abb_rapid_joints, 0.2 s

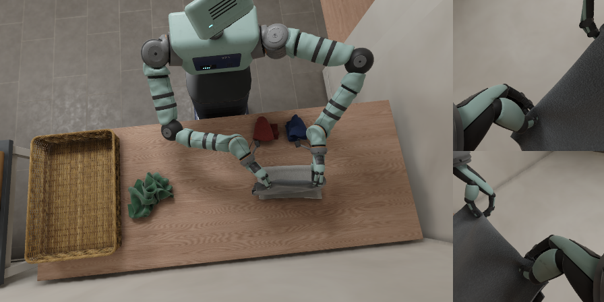R joints 69 13 -55 84 2 -57 83, 611 152 177, 63 35 -69, 61 33 72, 3, tips 14 34 103, 17 49 105, 4 50 104. L joints 94 86 -113 109 -20 -49 152, 622 347 173, 71 -7 -70, -69 6 -72, 4, tips 15 -34 102, 19 -50 105, 4 -51 105. Torso joints 213. Base. Camera 659 -4 1186, -20 1 -98, 10 99 -1
T_ROB_R: MoveAbsJ [68.7,12.7,-55.4,84.4,1.9,-56.6,82.8], vmax, fine, tool0;
T_ROB_R: g_MoveTo 3.5;
T_ROB_R: Set_thumb [14.1,33.6,102.7];
T_ROB_R: Set_index [16.6,49.3,104.9];
T_ROB_R: Set_middle [4.1,50.1,104.4];
T_ROB_L: MoveAbsJ [93.8,86.0,-112.6,108.6,-20.2,-48.7,152.2], vmax, fine, tool0;
T_ROB_L: g_MoveTo 4.0;
T_ROB_L: Set_thumb [14.8,-33.9,102.4];
T_ROB_L: Set_index [18.6,-50.5,105.1];
T_ROB_L: Set_middle [3.9,-50.7,104.7];
Set_torso [213.4];
Set_base [0.0,0.0,0.0];

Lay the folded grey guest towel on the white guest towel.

T_ROB_R: MoveAbsJ [71.0,9.8,-57.1,79.5,0.5,-54.0,84.1], vmax, fine, tool0;
T_ROB_R: g_MoveTo 0.0;
T_ROB_R: Set_thumb [14.7,43.4,98.5];
T_ROB_R: Set_index [16.6,39.2,101.0];
T_ROB_R: Set_middle [4.1,46.8,102.8];
T_ROB_L: MoveAbsJ [92.0,87.3,-111.9,106.4,-22.9,-47.1,154.2], vmax, fine, tool0;
T_ROB_L: g_MoveTo 0.0;
T_ROB_L: Set_thumb [14.7,-42.5,99.2];
T_ROB_L: Set_index [17.2,-40.5,101.4];
T_ROB_L: Set_middle [4.0,-46.9,103.2];
